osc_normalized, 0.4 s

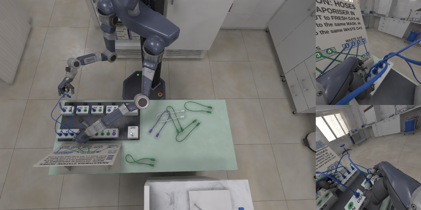R 624 -73 892, 35 76 -54, 91 -42 0, 3, tips 17 33 107, 18 58 109, 7 45 63, -10 43 56, -22 42 51. L 752 142 811, 18 -66 -73, -96 -26 0, 3, tips 20 -33 106, 19 -58 108, 7 -45 63, -10 -43 56, -22 -42 51. Base. Camera 556 657 1963, -28 -22 -93, -69 72 4

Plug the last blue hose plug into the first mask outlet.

[0.004, 0.000, -0.001, 0.000, 0.000, 0.000, 0.99, 0.000, 0.000, 0.000, 0.000, 0.000, 0.000, 0.000, 0.000, 0.000, 0.000, 0.000, 0.000, 0.000, 0.000, 0.000, 0.001, -0.001, 0.030, 0.000, 0.000, 0.000, 1.00, 0.000, 0.016, 0.012, -0.005, -0.015, 0.014, 0.000, 0.000, 0.000, 0.000, 0.000, 0.000, 0.000, 0.000, 0.000, 0.000, 0.000, 0.000]
